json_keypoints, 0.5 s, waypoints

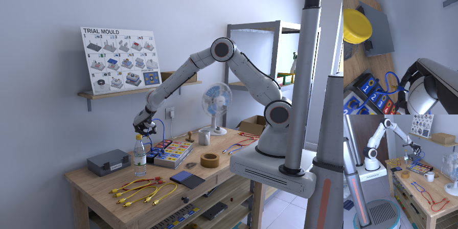R 745 130 153, 8 -53 -84, 93 35 -13, 0, tips 21 52 152, 26 81 156, 9 64 89, -14 61 79, -31 59 72. Base. Camera -311 1085 641, 65 -71 -25, -74 -67 0
{"arm": {"points": [735.9, 193.8, 254.3, 736.1, 126.5, 154.5, 754.7, 133.4, 151.9], "thumb": [20.8, 52.3, 152.2], "index": [26.3, 81.0, 155.9], "middle": [9.4, 64.2, 89.0], "ring": [-14.1, 60.8, 79.4], "little": [-31.1, 59.4, 72.0]}, "base": [0.0, 0.0, 0.000]}

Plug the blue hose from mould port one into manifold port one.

{"arm": {"points": [727.2, 202.4, 181.4, 736.3, 122.6, 91.7, 752.8, 132.6, 86.7], "thumb": [28.4, 79.4, 137.8], "index": [32.3, 53.5, 137.5], "middle": [9.4, 64.1, 88.4], "ring": [-14.3, 61.2, 78.9], "little": [-30.4, 59.0, 72.5]}, "base": [0.0, -0.1, 0.000]}
